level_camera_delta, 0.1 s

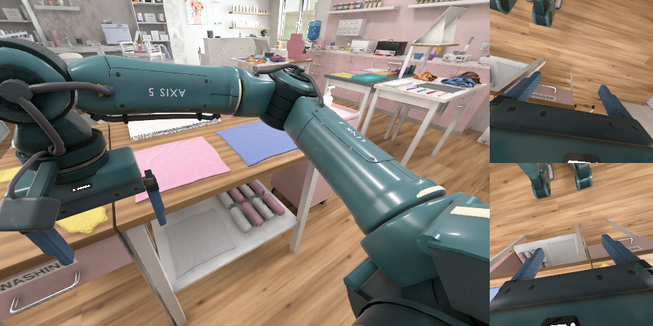R -186 245 176, 0 100 0, -85 0 -52, 110. L -461 250 -23, 0 100 0, -85 0 -52, 110. Base. Head -32 34. Camera 1208, 0 56 83, 100 0 0

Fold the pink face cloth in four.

L500500500 B503497512
